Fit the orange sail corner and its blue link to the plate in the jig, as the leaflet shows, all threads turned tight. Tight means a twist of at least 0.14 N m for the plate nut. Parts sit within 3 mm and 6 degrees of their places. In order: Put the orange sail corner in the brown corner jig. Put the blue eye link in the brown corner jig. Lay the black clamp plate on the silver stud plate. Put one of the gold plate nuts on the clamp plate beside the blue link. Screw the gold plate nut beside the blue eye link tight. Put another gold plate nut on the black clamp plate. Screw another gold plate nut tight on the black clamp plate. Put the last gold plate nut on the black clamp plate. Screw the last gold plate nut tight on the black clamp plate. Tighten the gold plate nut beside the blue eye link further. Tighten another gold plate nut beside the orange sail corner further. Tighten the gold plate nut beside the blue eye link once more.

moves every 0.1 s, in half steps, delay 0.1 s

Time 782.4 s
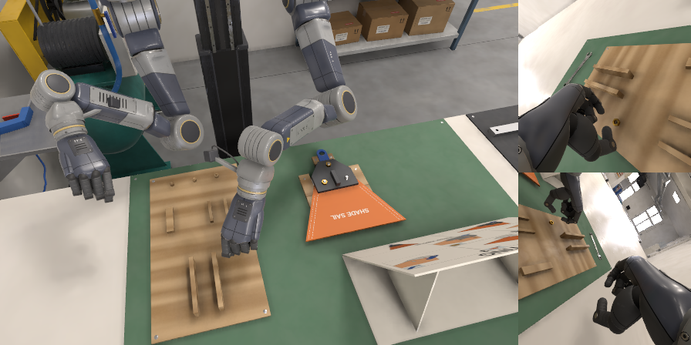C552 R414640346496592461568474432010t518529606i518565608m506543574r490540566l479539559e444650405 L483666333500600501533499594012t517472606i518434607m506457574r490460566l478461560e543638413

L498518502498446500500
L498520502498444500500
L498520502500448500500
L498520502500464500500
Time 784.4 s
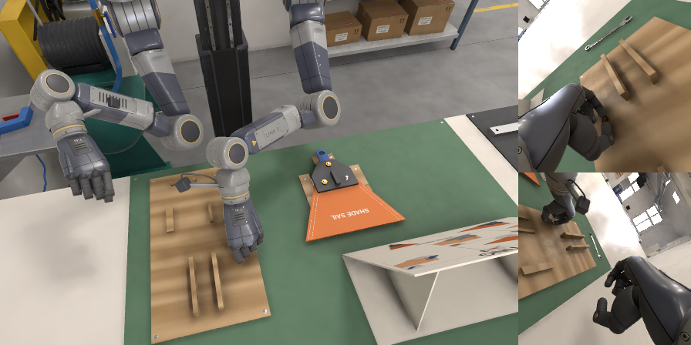C552 R414640346496592461568474432010t518529606i518565608m506543574r490540566l479539559e444650405 L483675333499600500476500597001t518465606i519442608m506457569r490460561l479460555e533640412

hold
L501500504i504520486m500500497r500499497l500499498
L500494502
L500482502
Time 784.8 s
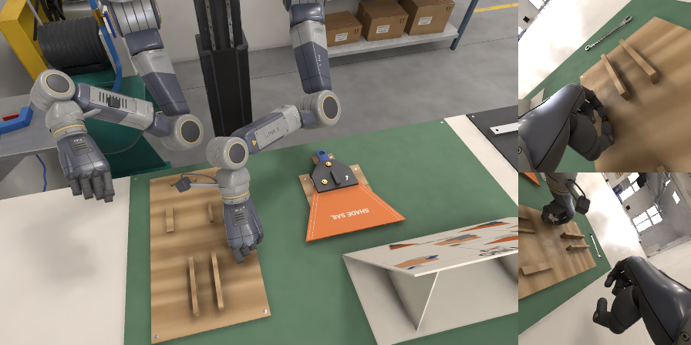C552 R413640346496592461568474432010t518529606i518565608m506543574r490540566l479539559e444650405 L483675333499600500476500597001t518465606i519442608m506457566r490459559l478460553e533640412

L500468502m500499498r500499498l500499498
L501456504
L503440504
L510430508498500500500
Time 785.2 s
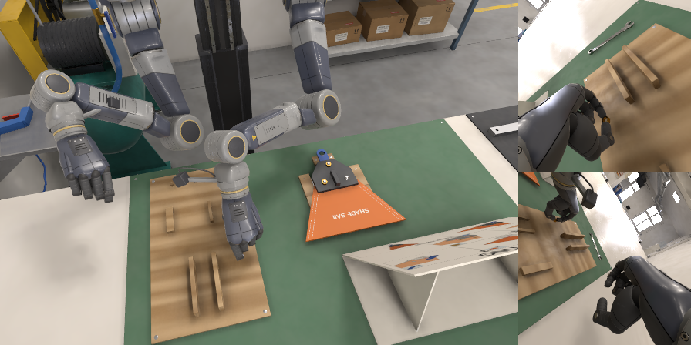C552 R413640346496592461568474432010t518529606i518565608m506543574r490540566l479539559e444650405 L483669333499600500476500597001t518465606i518442608m506456563r490458556l478458551e533638411

L534438526490498500500m500499499r500498500
L563454543480494502500e556532536
L587474559472492503500e571556572
L599488571468492504500e567570603
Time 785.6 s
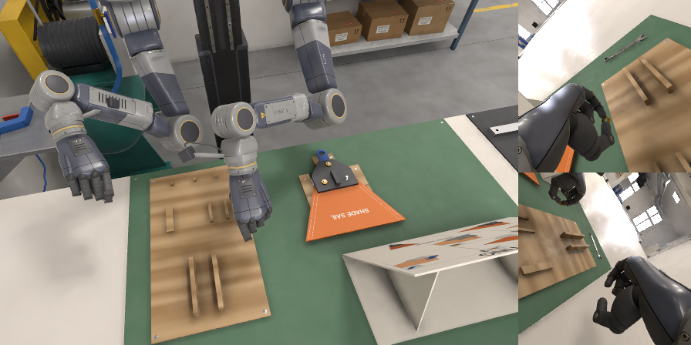C552 R413640346496592461568474432010t518529606i518565608m506543574r490540566l479539559e444650405 L492655339499599489473510596002t518465606i518442608m506455562r490457556l478458551e543644418

L602494574472490505500e550572623
L601496572480490504500e527564629
L601498570490490502500e507550621
L601500568500490502500e494538605
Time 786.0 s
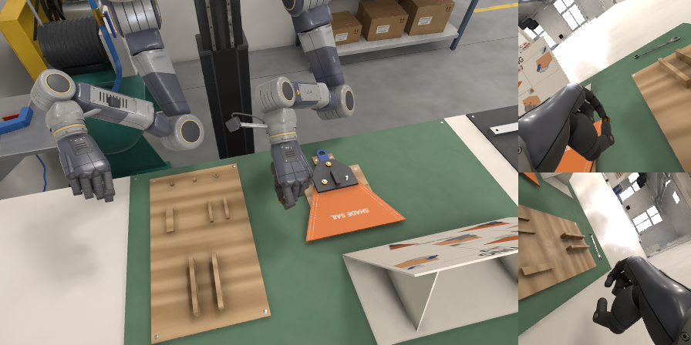C552 R414640346496592461568474432010t518529606i518565608m506543574r490540566l479539559e444650405 L512654352497596472467526591002t518465606i518442608m506455562r490456556l478458551e549655439

L602504564511490502500e492524575
L602506564520490500500e498510545
L602508564530490498500e516498519
L597510561534492498500e527490505
